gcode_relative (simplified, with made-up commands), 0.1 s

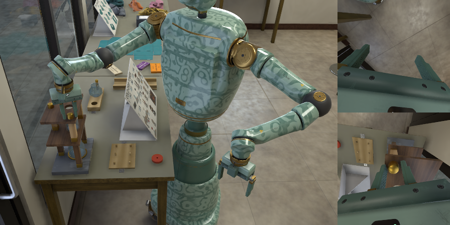R 592 -207 309, 0 0 -100, 91 -41 0, 34. L 330 421 170, 0 0 -100, 0 100 0, 110. Base. Camera 1099 753 1051, -62 -53 -58, -67 74 3

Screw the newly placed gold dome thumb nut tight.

G4 P0
